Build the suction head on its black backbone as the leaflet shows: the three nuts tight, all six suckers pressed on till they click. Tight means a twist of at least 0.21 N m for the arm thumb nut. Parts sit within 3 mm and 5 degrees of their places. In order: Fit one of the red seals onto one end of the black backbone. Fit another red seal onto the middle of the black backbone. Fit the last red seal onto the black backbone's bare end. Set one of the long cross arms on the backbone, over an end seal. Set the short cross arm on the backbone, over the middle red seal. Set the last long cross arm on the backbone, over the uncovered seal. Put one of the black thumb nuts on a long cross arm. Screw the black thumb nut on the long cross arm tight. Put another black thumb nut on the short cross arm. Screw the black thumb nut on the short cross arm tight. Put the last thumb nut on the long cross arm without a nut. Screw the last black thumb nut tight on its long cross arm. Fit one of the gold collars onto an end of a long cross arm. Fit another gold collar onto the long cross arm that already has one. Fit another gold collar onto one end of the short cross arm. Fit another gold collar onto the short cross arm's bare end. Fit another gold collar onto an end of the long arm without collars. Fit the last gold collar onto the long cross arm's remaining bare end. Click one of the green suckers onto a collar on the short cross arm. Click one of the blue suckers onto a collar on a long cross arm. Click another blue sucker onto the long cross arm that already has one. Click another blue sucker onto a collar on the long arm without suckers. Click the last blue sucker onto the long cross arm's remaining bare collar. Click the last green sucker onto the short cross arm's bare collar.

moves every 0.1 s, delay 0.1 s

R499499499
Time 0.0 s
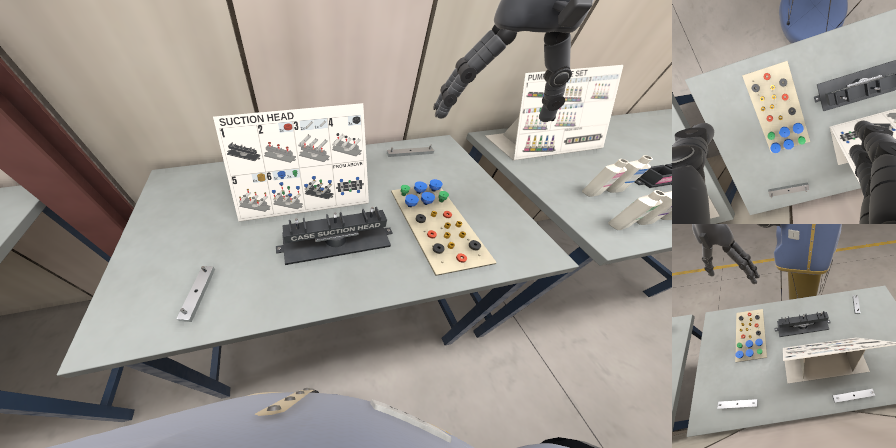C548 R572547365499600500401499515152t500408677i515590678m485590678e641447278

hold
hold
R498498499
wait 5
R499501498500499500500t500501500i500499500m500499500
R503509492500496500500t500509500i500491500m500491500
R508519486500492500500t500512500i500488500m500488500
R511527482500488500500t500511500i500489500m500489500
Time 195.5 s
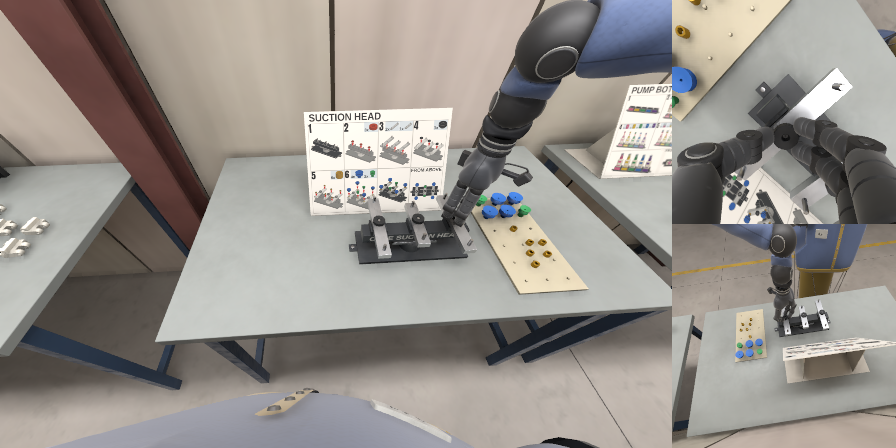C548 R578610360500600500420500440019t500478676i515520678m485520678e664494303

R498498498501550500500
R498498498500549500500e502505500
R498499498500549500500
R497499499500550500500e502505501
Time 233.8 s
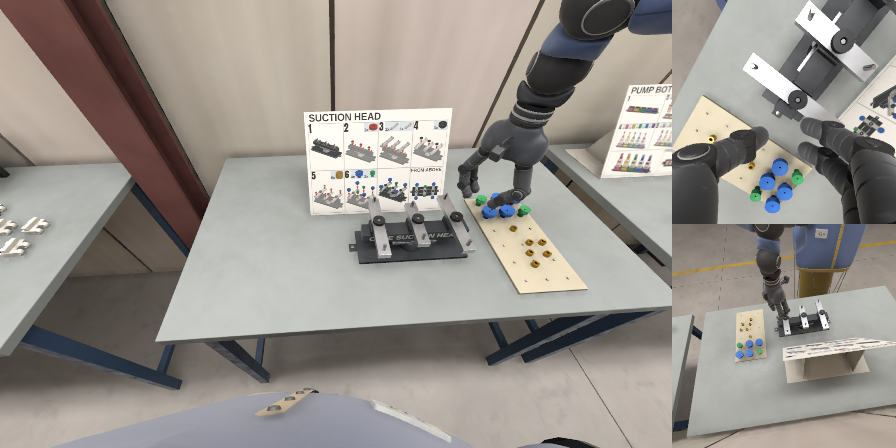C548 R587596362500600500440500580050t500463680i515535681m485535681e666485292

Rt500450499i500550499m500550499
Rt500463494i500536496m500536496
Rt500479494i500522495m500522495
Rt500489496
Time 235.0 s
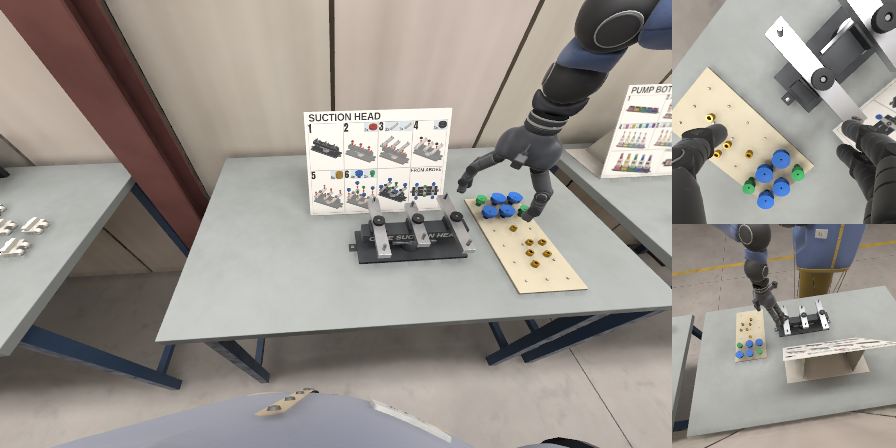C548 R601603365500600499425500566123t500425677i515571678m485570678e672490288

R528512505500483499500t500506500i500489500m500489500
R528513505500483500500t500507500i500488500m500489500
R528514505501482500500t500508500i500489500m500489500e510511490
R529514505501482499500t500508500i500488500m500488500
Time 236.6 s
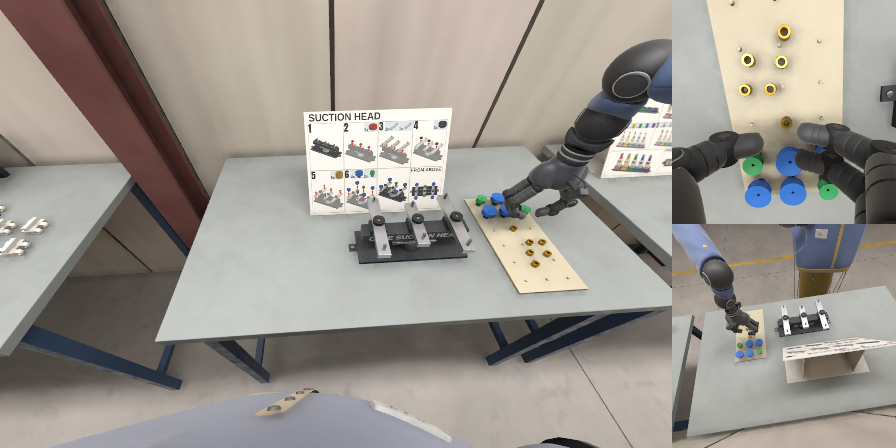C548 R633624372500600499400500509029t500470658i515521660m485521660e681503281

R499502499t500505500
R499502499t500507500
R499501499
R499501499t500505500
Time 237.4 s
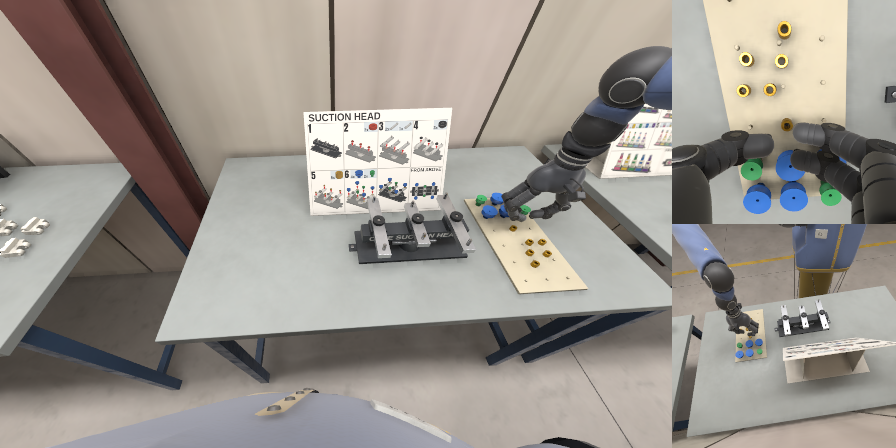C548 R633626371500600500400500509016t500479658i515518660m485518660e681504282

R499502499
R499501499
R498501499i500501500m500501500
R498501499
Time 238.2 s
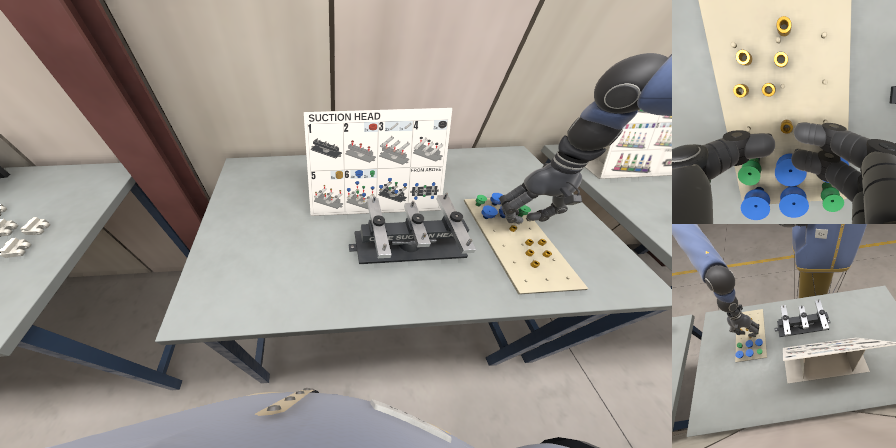C548 R633629371500600500400500509017t500479659i515519660m485519660e682508282

R499502499e503509500
Re502505500
R498500500
hold
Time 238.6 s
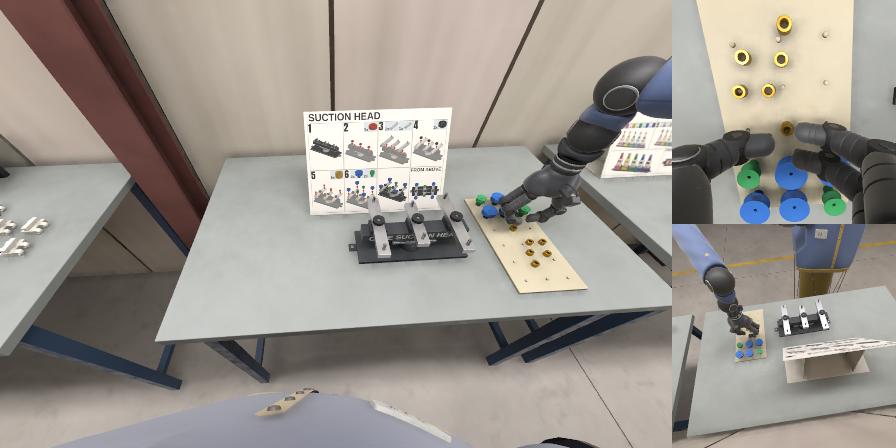C548 R633630372500600500400500509017t500479659i515519660m485519660e683510282

R499499499
hold
hold
hold
R499506499
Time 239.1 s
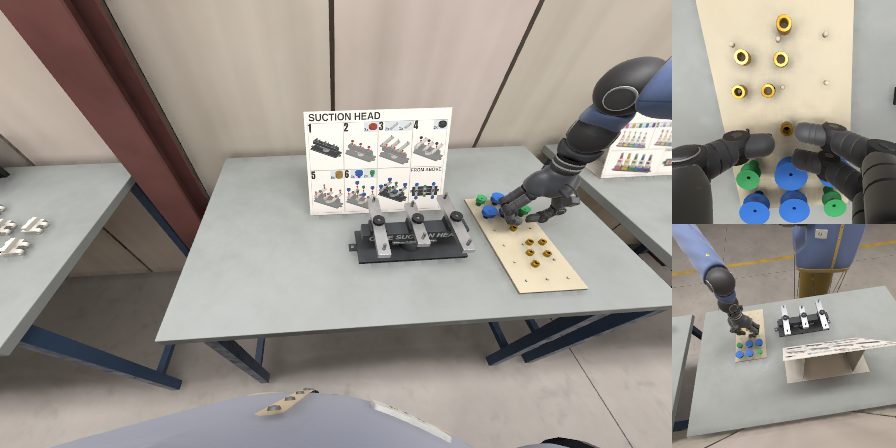C548 R633630371500600500400500509017t500479659i515519660m485519660e683510282

R498514499
R498518499
R498517499
R499513499
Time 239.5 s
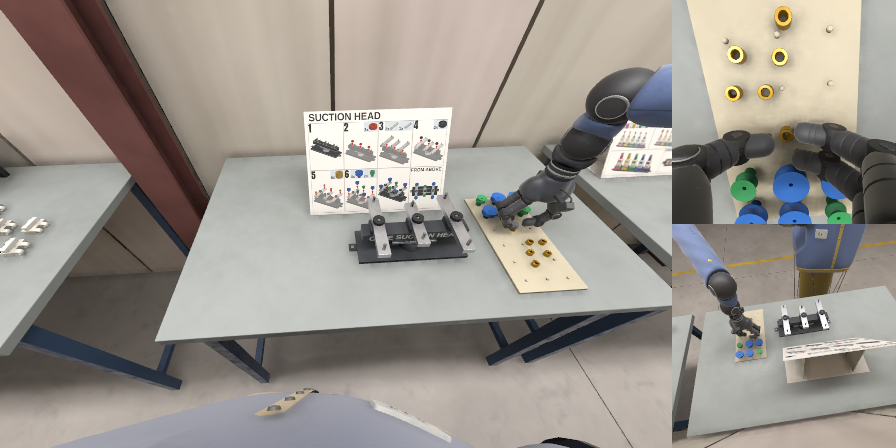C548 R633636371500600499400500509017t500479659i515519660m485519660e683513284

R499508499
R499505499
R499503499
R499501499
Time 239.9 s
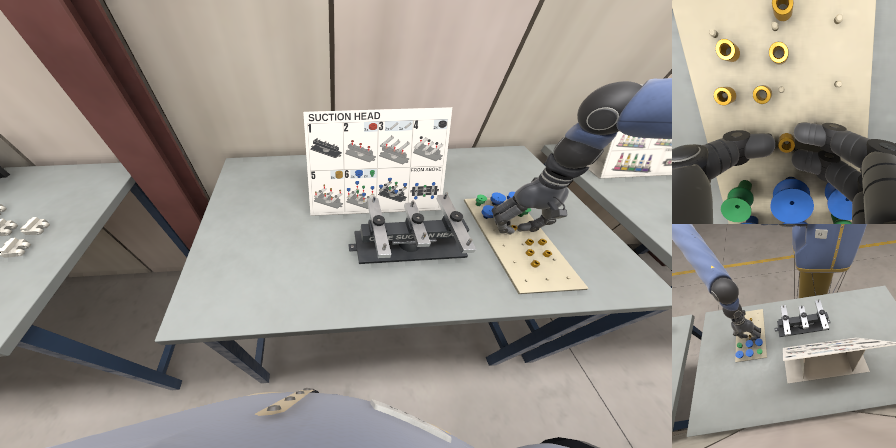C548 R633640371500600499400500509017t500479659i515519660m485519660e683515285

hold
Rt500504500i500496500m500496500
Rt500505500i500495500
Rm500496500
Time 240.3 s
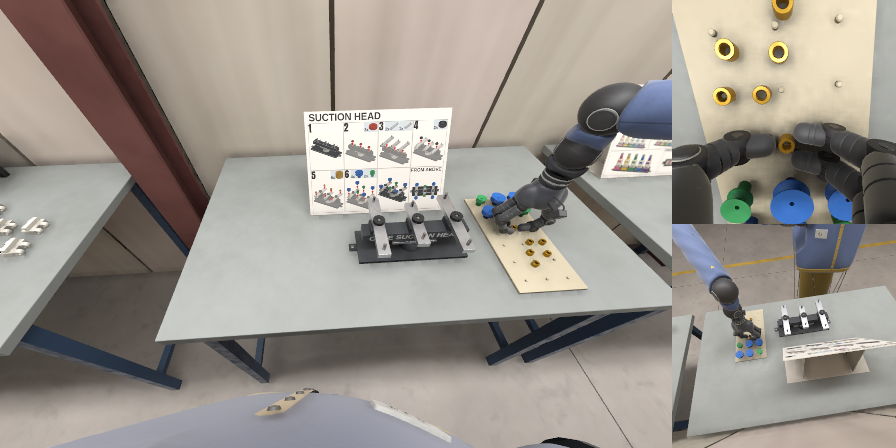C548 R633640372500600500400500509012t500482658i515516659m485517659e683515285

Rt500503501i500496501m500496501
Rt500503501i500496501m500496501
Rt500498501i500496501m500496501
Rt500498500i500501500m500499500
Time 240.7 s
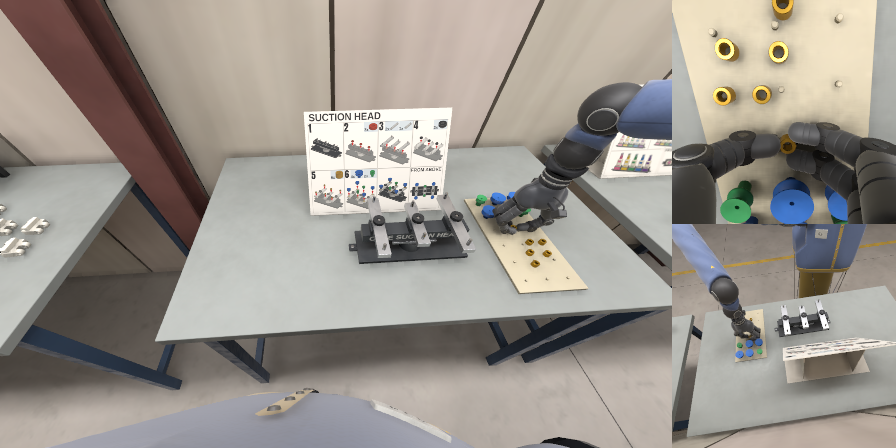C548 R633640372500600500400500509005t500485659i515513660m485513660e683515285

Rt500501498i500499499
Rt500504498m500500499
Rt500503499
Ri500499500m500499500
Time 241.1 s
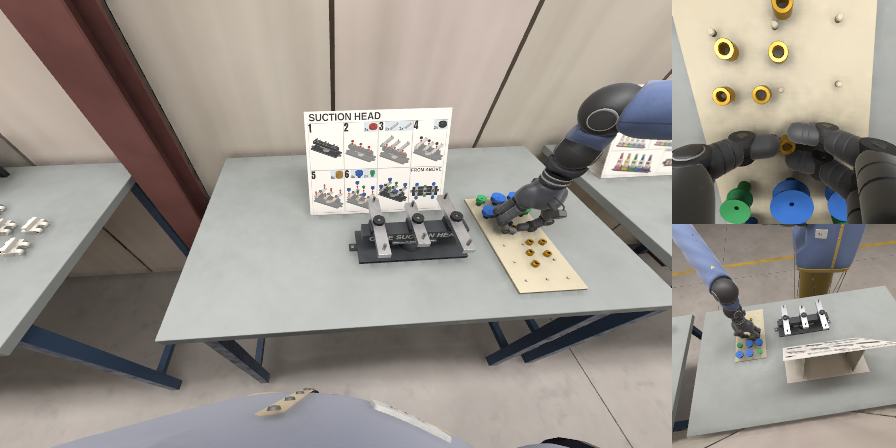C548 R633640372500600500400500509005t500485658i515512659m485513659e683515285

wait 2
R499496499e499496500
R499491499
R498483499i500498500m500498500
R497475499
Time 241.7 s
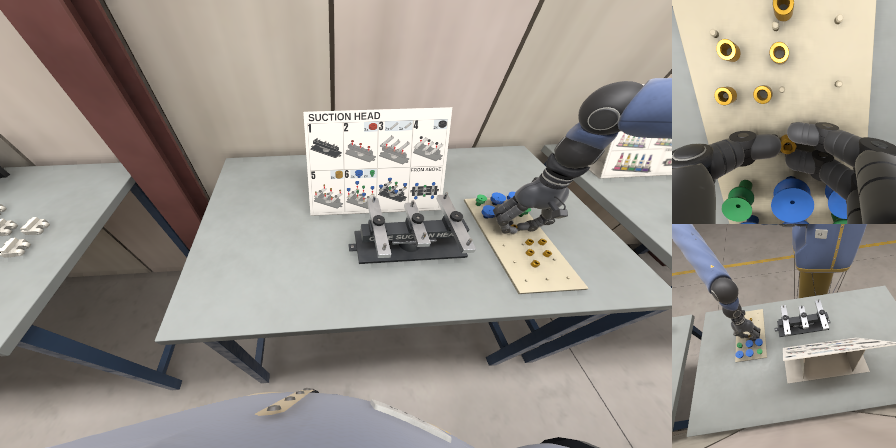C548 R633638371500600500400500509005t500485658i515513660m485513660e683513284

R494461498i500498499m500498499
R489451496t500502500i500498499m500498499e497481492
R478447493e494476495
R465450489e491476500
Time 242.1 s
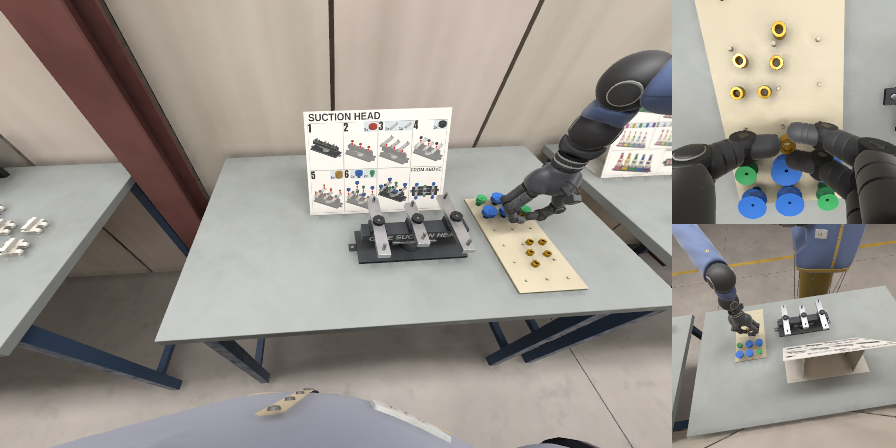C548 R630622370500600500400500509004t500485658i515512660m485512660e682505280

R454459486t500503499e489478506
R446471483e488481511
R440482481e486484517
R438490480e484487521
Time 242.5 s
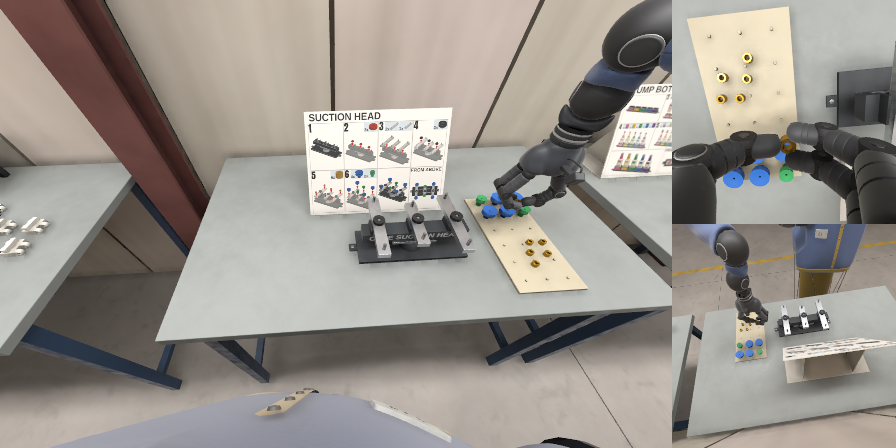C548 R610607364501600500400501509004t500486658i515512660m485512660e676496285

R437496479e482488524
R437498479e480488527
R436499479500500501500e477489530
R436500479e474489532
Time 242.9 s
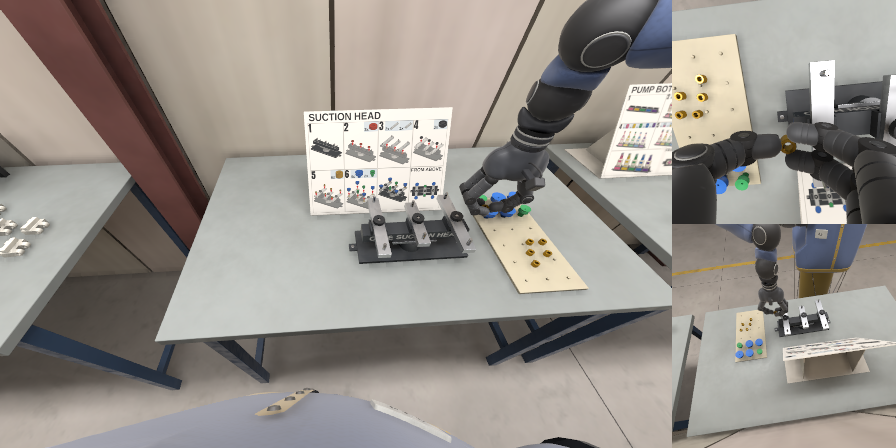C548 R585605355501600500400501509004t500486658i515512660m485512660e666489297

R436500479e471489533
R436499479e467489534
R437500479e464490535
R436501479e460491537
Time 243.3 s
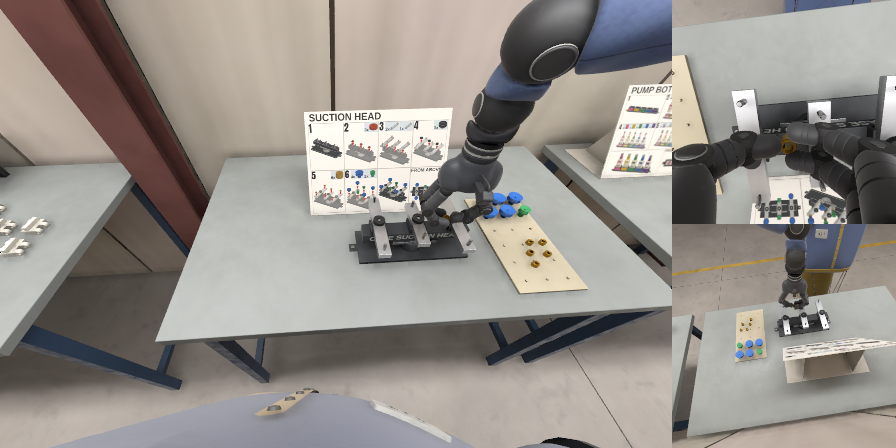C548 R559605347502600500400502509004t500486658i515512660m485512660e650482312

R439501480e459492535
R442502481e458494533
R454504484e467499526
R468506489e479503519
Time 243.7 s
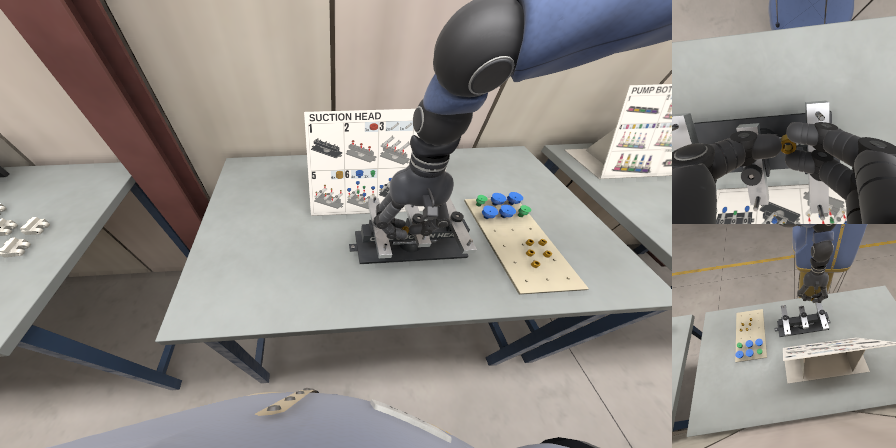C548 R536606339502600500400502509004t500486658i515512660m485512660e631478326

R483505494e492504510
R494501497
hold
R499499499500499501500
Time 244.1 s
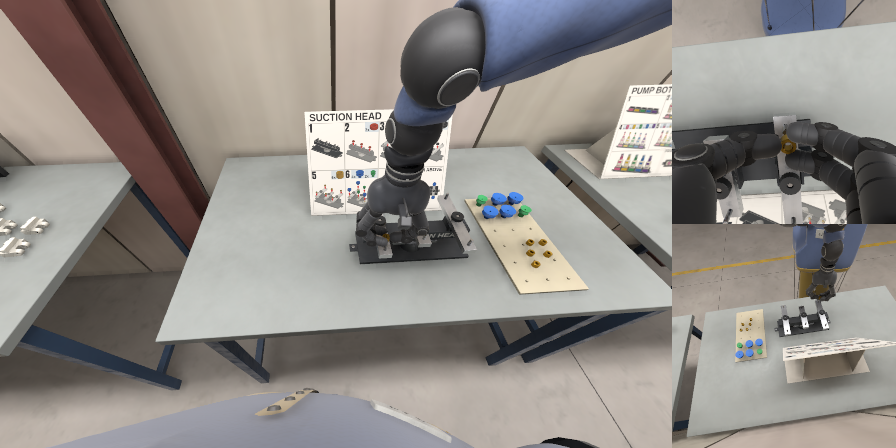C548 R530608337501600500400501509004t500486658i515512660m485512660e628478328

R498499499
hold
Ri500498499m500497499
R499501498
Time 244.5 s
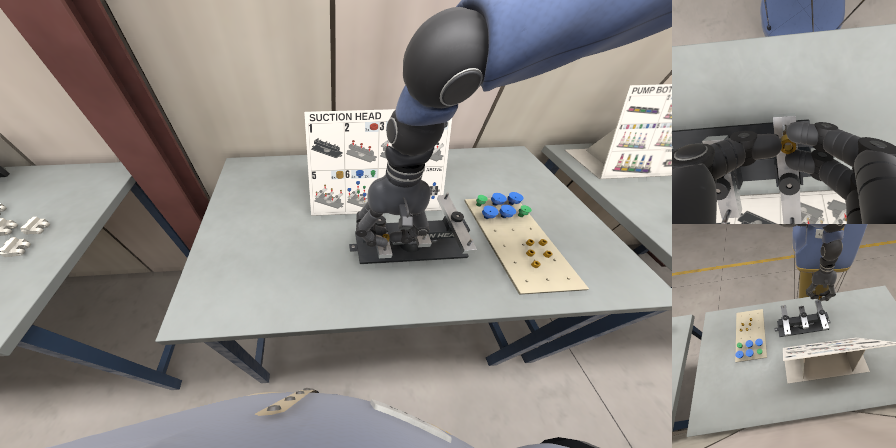C548 R530608337500600500400500508004t500486658i515512660m485512660e628479328

R500502498
R500503497
R500503497
R499503498
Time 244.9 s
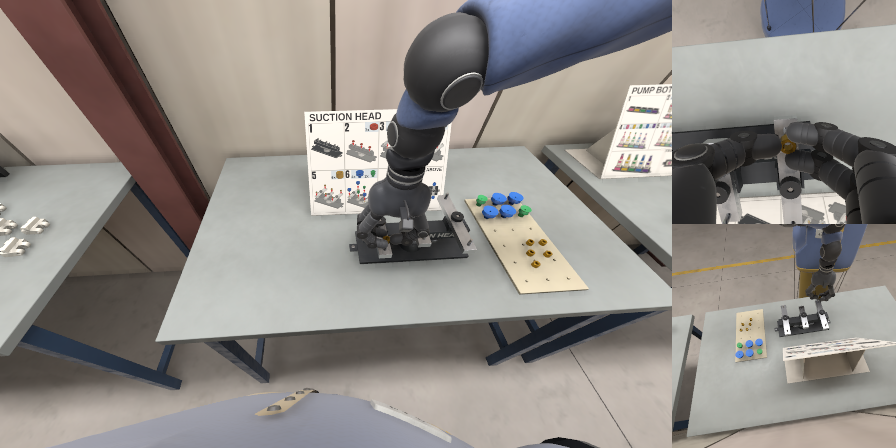C548 R530610336500600500400500508003t500486658i515512660m485512660e629480329

R499503499
R499504499
R499504499
R499504499
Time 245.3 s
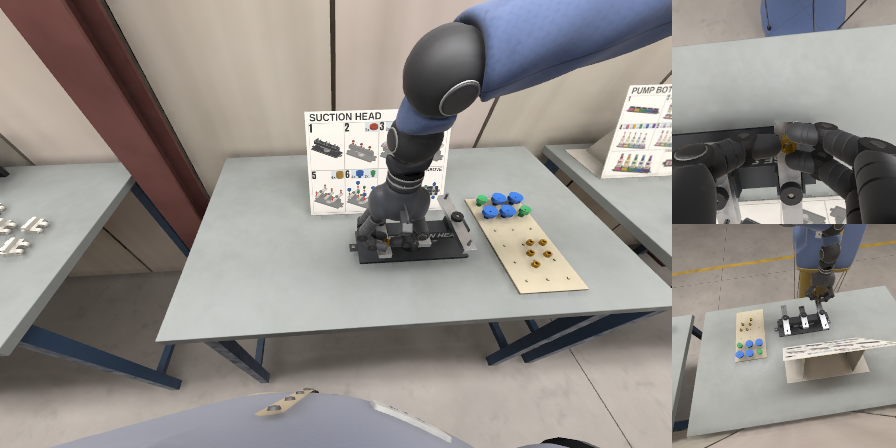C548 R530612336500600500400500508003t500486658i515512660m485512660e628481330

R499504499
R499504499
R499503500
R499503500
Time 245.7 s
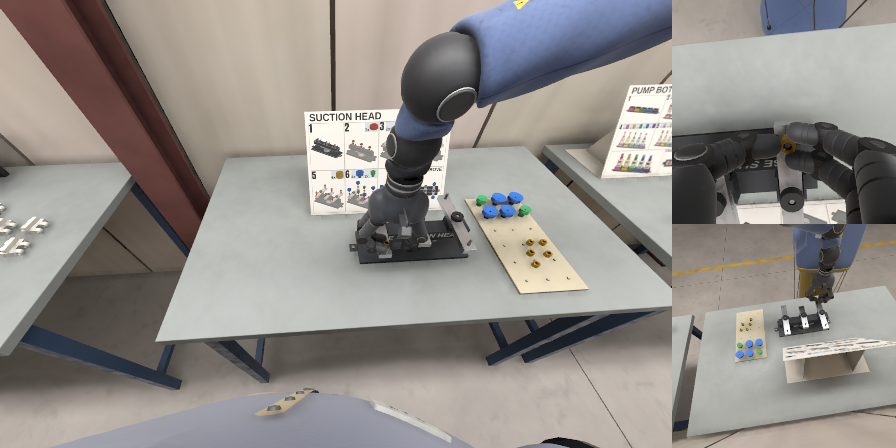C548 R531614336500600500400500508003t500486658i515512660m485512660e628483331

R499504499
R498504499
R498504499
hold
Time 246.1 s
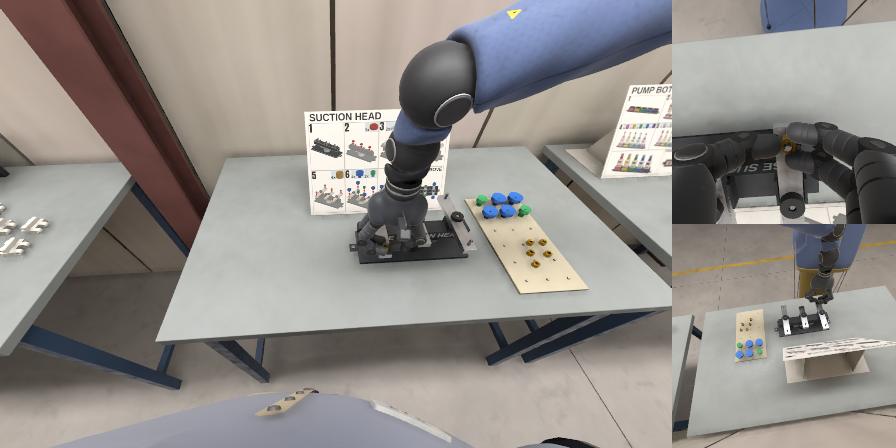C548 R530616336500600500400500508003t500486658i515512660m485512660e628484332

hold
hold
Rt500501500i500499500m500498499
R499499499t500500499i500499500m500499500
Rt500498500i500502500m500502500
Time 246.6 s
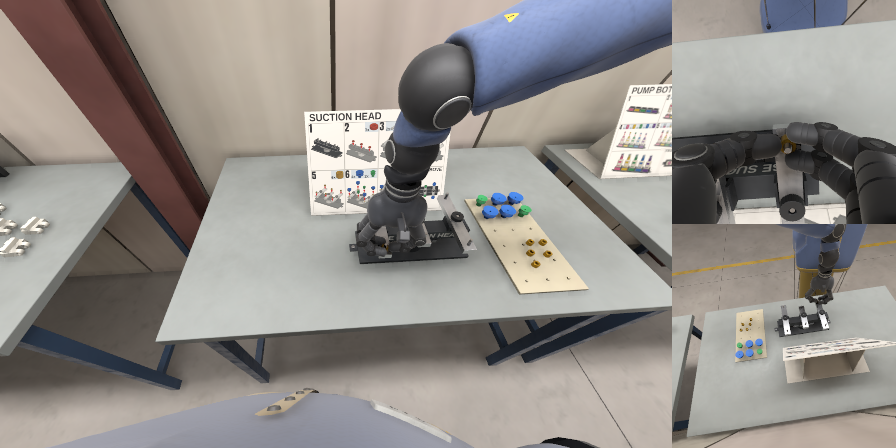C548 R530616336500600500400500508004t500486659i515512660m485512660e628484332

Rt500497500i500503500m500503500
Rt500496500i500505500m500505500
Rt500495500i500506500m500506500
Rt500497500
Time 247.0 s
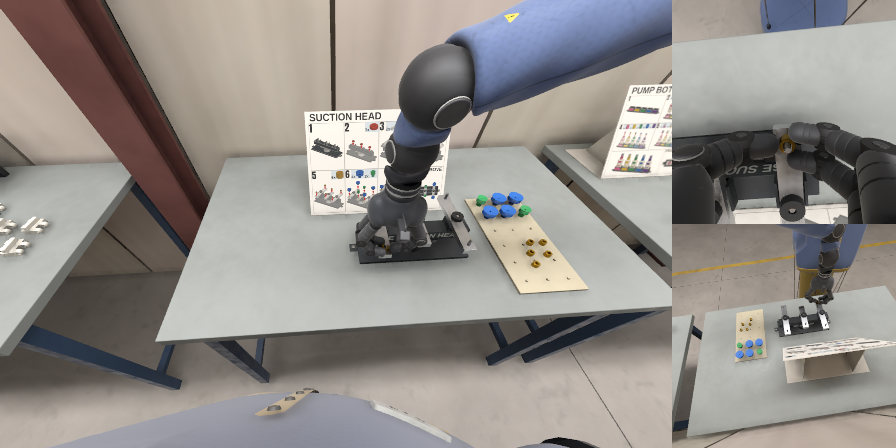C548 R531616336500600500400500508011t500482659i515515660m485516660e628485332

Rt500498500m500502500
hold
hold
R499495499
R499488499
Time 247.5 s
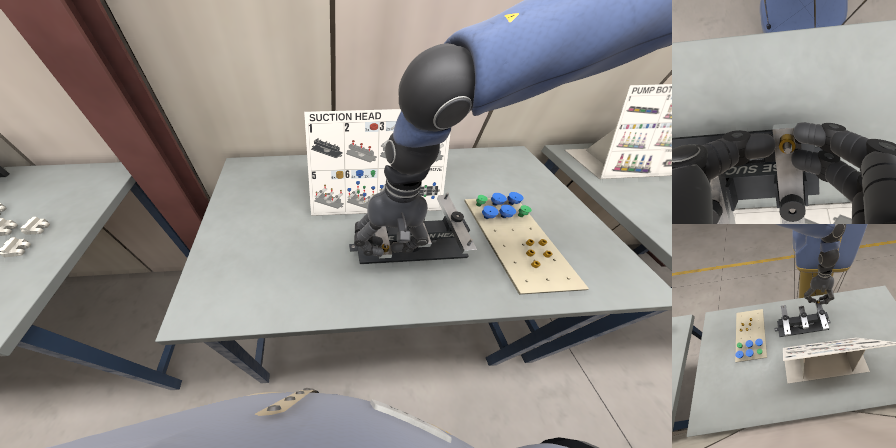C548 R531616336500600500400500508017t500480659i515519660m485519660e628484332

R504481499e510488485
R514476500
R530477501
R548484501e550502459
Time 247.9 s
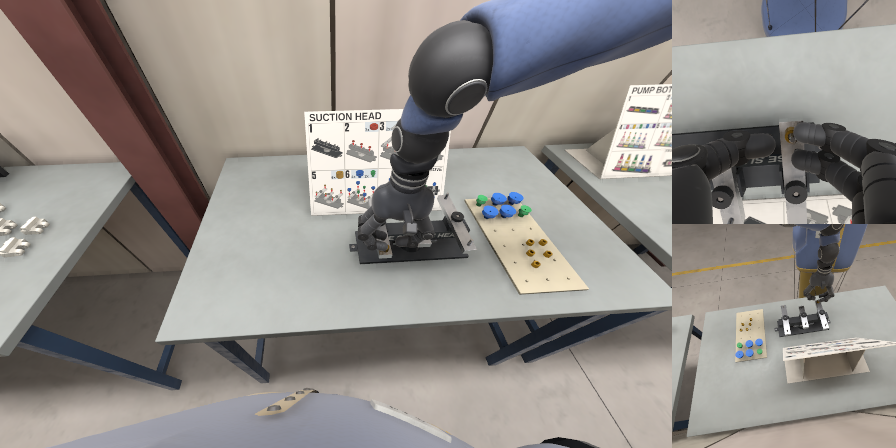C548 R535608336500600500400500508017t500480659i515519660m485519660e637479323

R559492501500499499500e555509455
R561497501e555515453
R560500501500499499500e551519453
R560501502e548521453
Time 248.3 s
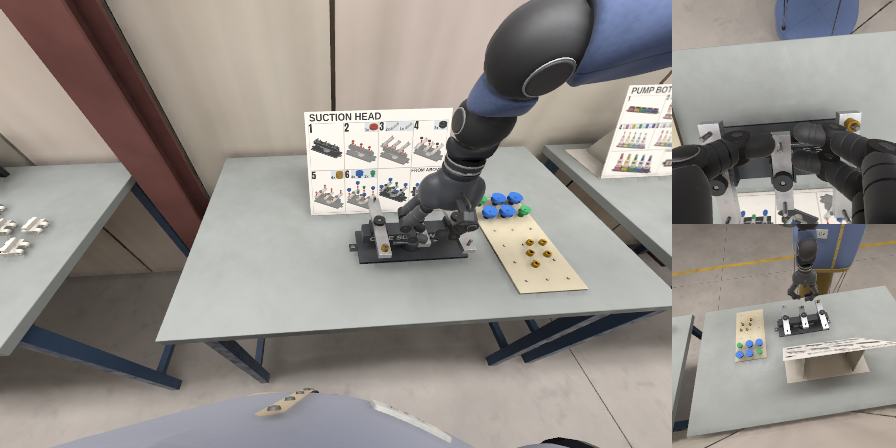C548 R559605337499600500400499507017t500480659i515519660m485519660e659485303

R560502502500499498500e545522453
R561503501500498498500e541525452
R561503501e537526453
R562502502500499498500e533527454
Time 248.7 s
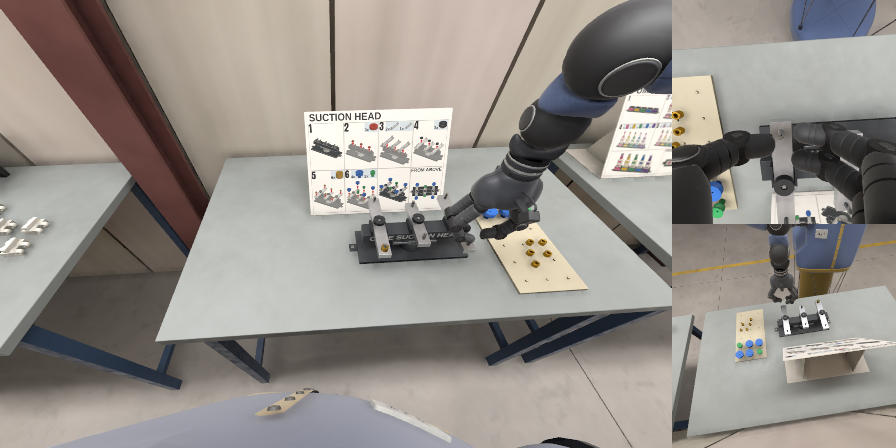C548 R585607338499600500400499505017t500480659i515519660m485519660e677495283

R561504502500499498500e529527456
R560507501500499498500e526529458
R558513502500499498500e523530462
R556520502500499498500e519532468
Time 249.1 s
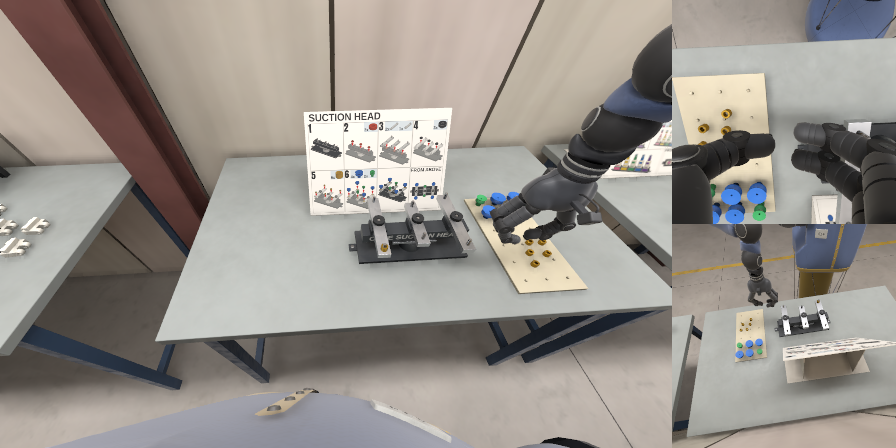C548 R610610340499600500400499503017t500480659i515519660m485519660e688507265

R549530501500499498500e515531475
R539540501e512530483
R527543500500499498500e508525492
R514538500e505520499
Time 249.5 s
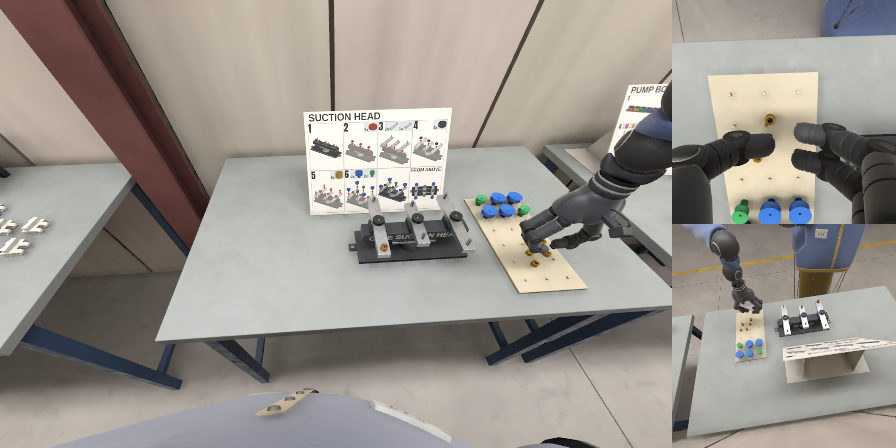C548 R629624341499600499400499502017t500480659i515519660m485519660e693519258

R505526500e504512499
R500511500
R499501499
hold
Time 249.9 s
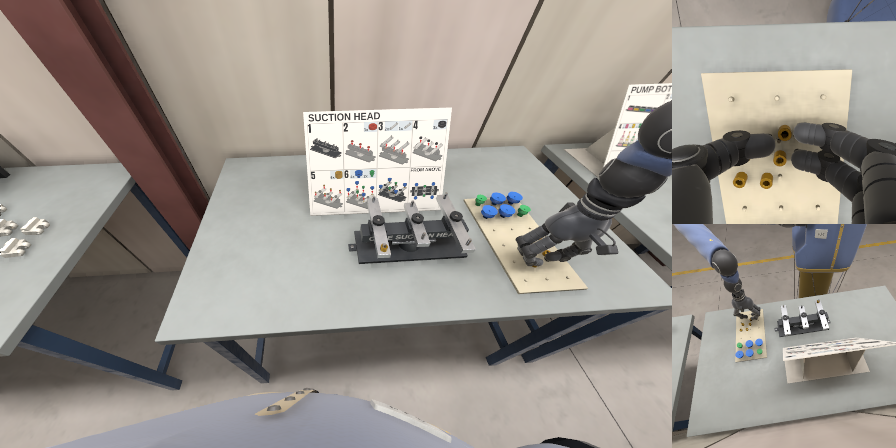C548 R632633341500600499400500502017t500480659i515519660m485519660e693521258

hold
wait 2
R499498500
hold
hold
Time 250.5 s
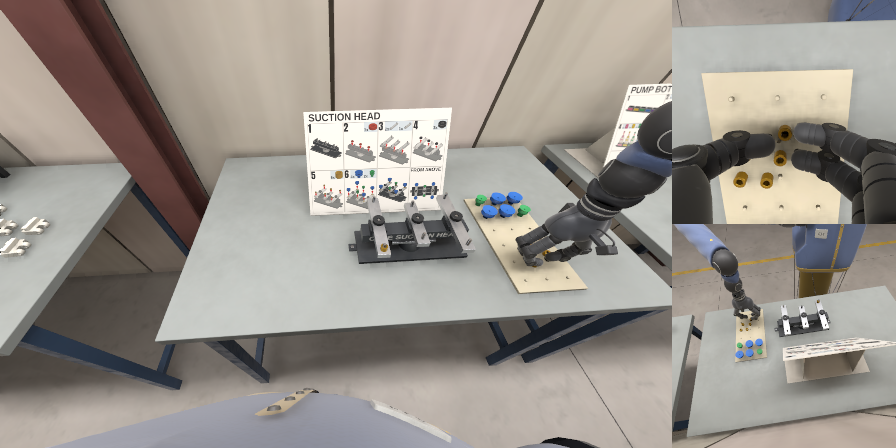C548 R632633341500600499400500502017t500480659i515519660m485519660e694521258

hold
R500503499
R500508499
R500510499
R499510499
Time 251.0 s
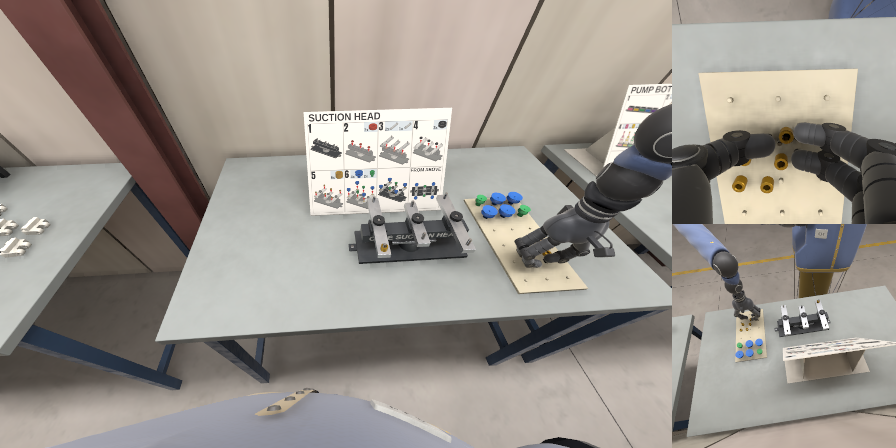C548 R633636341500600499400500502017t500480659i515519660m485519660e694522259

R499509499
R499507499
R499504499
R498503499
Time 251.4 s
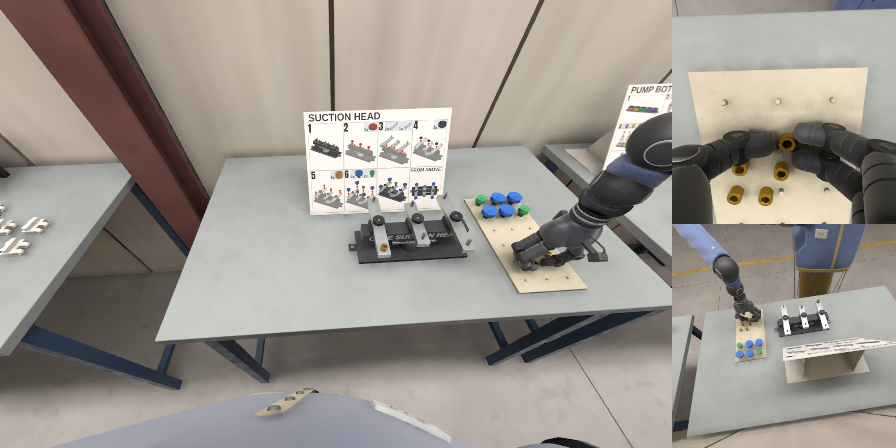C548 R633640341500600499400500502017t500480659i515519660m485519660e694524259

hold
R499501499m500501501
Rt500505500i500497501m500497501
Ri500496501m500496501
hold
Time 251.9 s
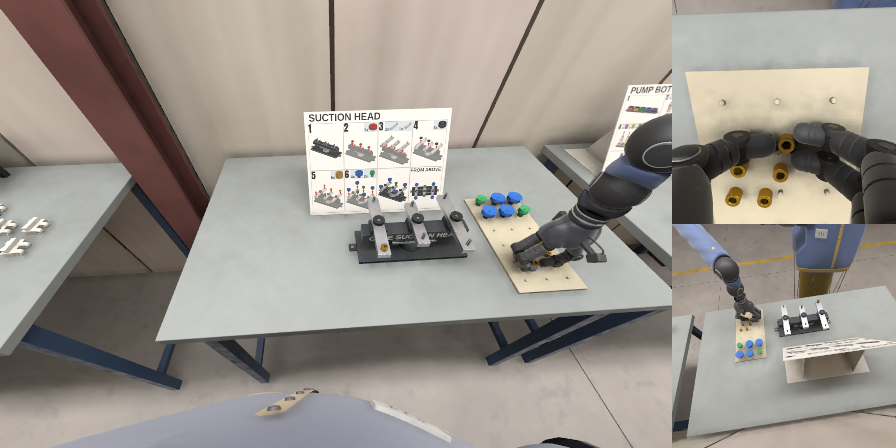C548 R633640341500600500400500502011t500483658i515517660m485516660e694524260

Rt500504500i500496500m500496500
Ri500496500m500496500
Rt500503501i500496501m500496501
Rt500498501i500501501m500501501
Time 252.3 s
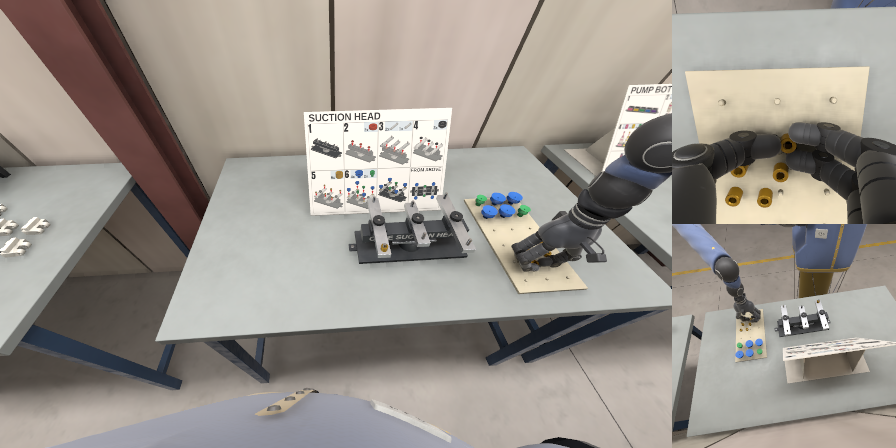C548 R633640341500600500400500502005t500486658i515513660m485512660e694524260

Rt500500499i500500499m500501500
Rt500501498i500499499m500500499
hold
Rt500502499i500498500m500499500
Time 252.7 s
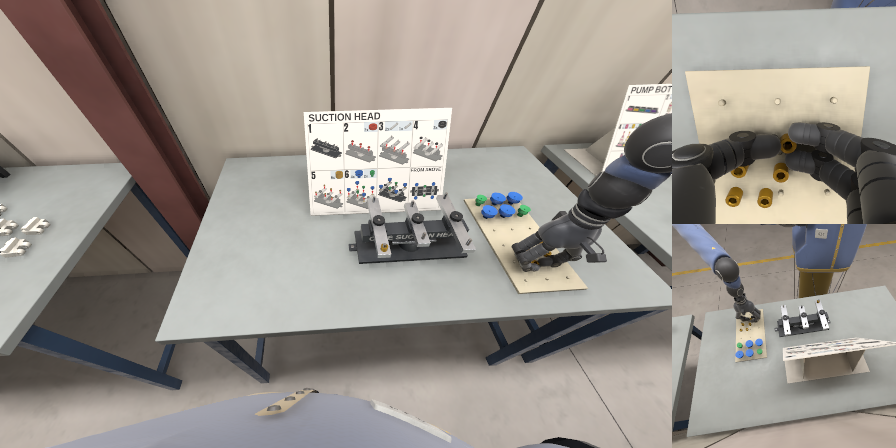C548 R633640341500600500400500502005t500486657i515513659m485512659e694524260

hold
hold
R499496498
R499491498
R498483499t500502500e501495494
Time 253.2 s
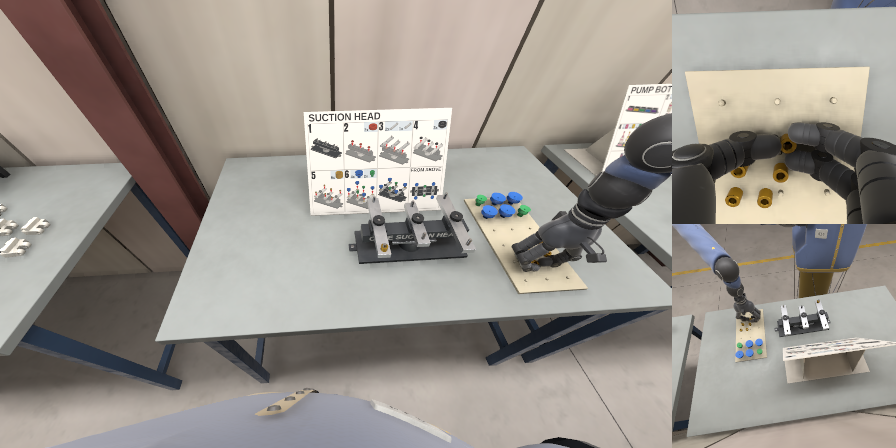C548 R633640341500600500400500502005t500486657i515513660m485512659e694524259

R497474500i500498499e500491494
R494461502e499487495
R488451504i500497499m500498500e497482499
R476447508e491473512
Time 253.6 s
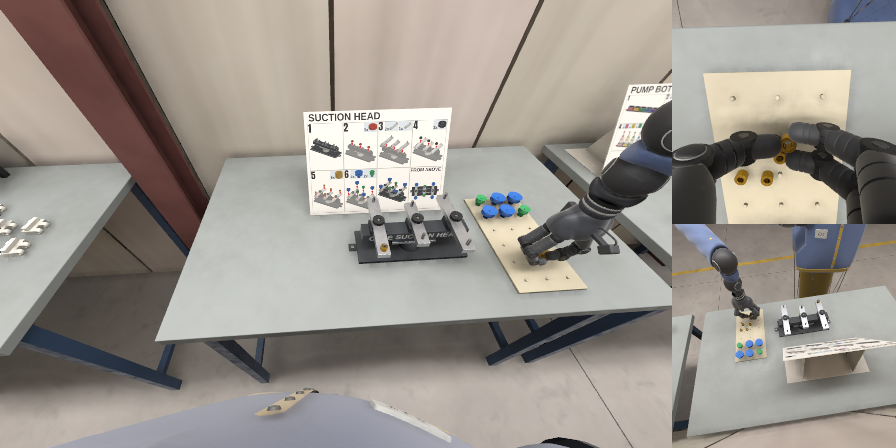C548 R631627341500600500400500502004t500486658i515513660m485512659e693518258

R464450512e486467523
R452460516t500502499e480464535
R444472518e476466543
R439483521500500500500e473470549
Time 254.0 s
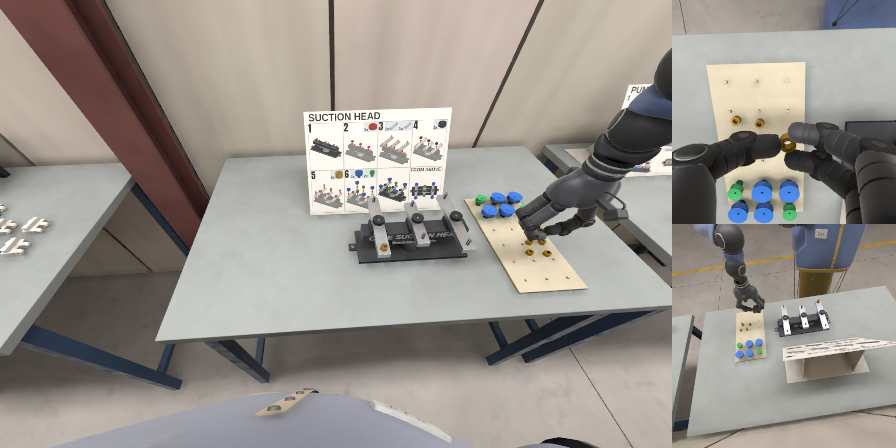C548 R616609347501600500400501502004t500486658i515513660m485511660e684502272

R438491521e470476551
R437496521e469481551
R437498520e466485551
R436500520e463487551
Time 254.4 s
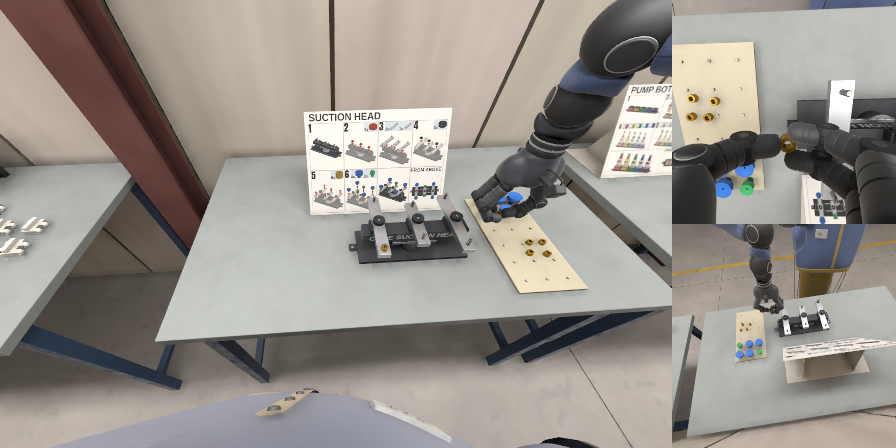C548 R591606355501600500400501502004t500486658i515513660m485511660e669492294

R436500521e462490549
R435499522e459492548
R436499521e457494546
R436500521e456496544
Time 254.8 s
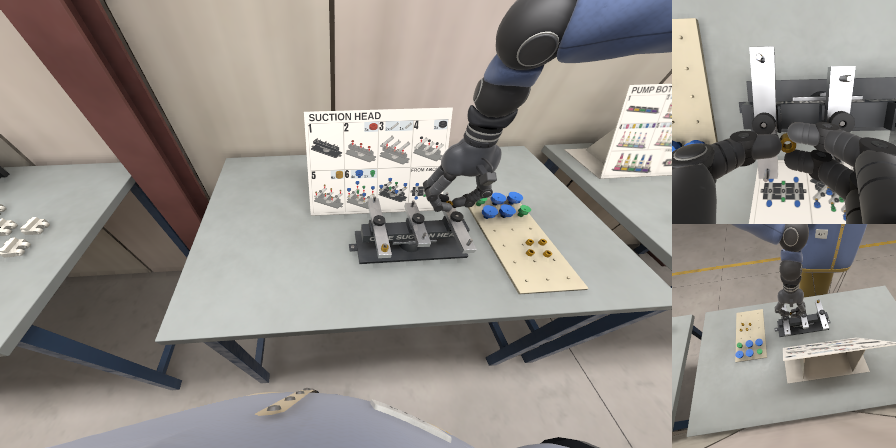C548 R564606364502600499400502502004t500486658i515513660m485511660e649486316

R437500520e455498541
R439501520e453500539
R443502519e458501533
R455505514e467505526
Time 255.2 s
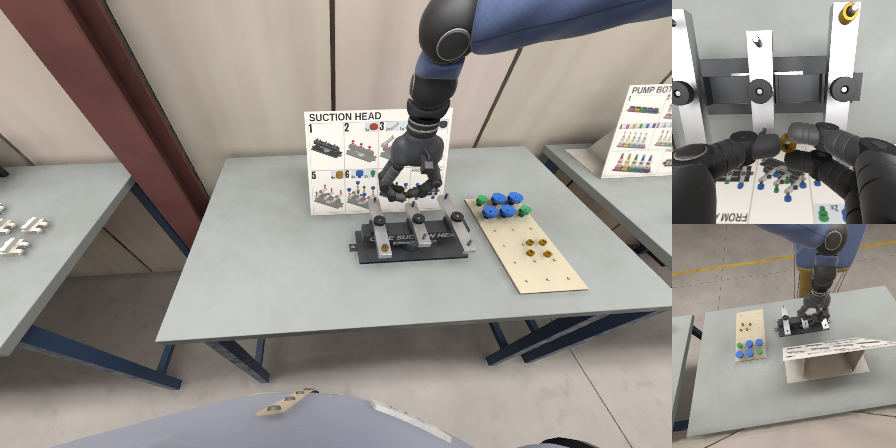C548 R539606372502600499400502502004t500486658i515513660m485511660e629485332

R468506509e477507519
R484504504e491506509
R494501501501500501500e499504503
hold
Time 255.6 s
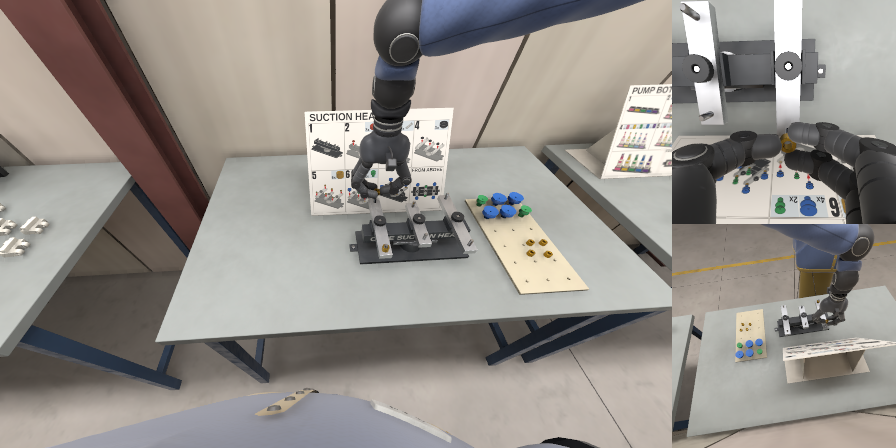C548 R529608375501600499400501502004t500486658i515513660m485511660e622486336

hold
hold
R498500500
R499501500
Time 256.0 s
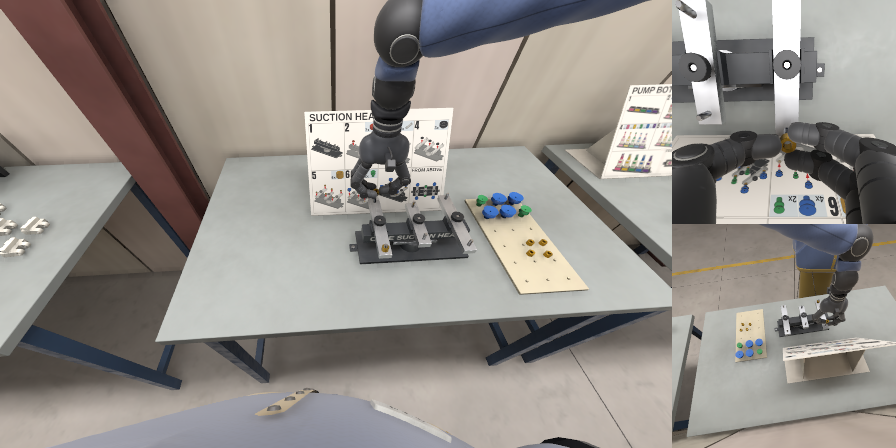C548 R528609376500600500400500502004t500486658i515513660m485511660e622486337

R499502500
R499502500
R499502500
R499503500
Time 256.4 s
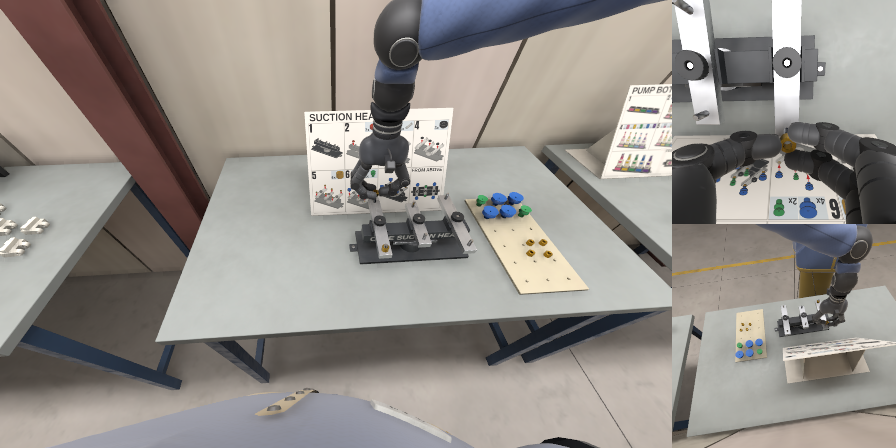C548 R528610376500600500400500502004t500486658i515513660m485511660e622487337

R498503499
R498504499
R499504499
R499504499
